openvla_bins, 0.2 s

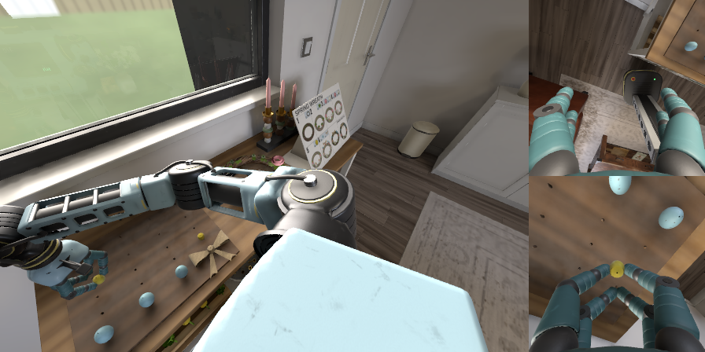R -428 248 448, 0 70 71, -24 69 -68, 15, tips 19 -15 130, 19 16 131, -19 6 130, -19 -6 130. L -389 386 37, 0 70 71, 39 -65 65, 112, tips 19 66 131, 19 -66 131, -19 -66 131, -19 66 131. Base. Head -67 45. Camera 581, 0 -70 -71

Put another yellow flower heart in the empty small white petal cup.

135 123 130 128 128 128 1 128 128 128 128 128 128 128 128 128 128 128 128 128 128 128 128 128 128 255 128 128 128 128 128 128 128 128 128 128 128 128 128 128 128 128 128
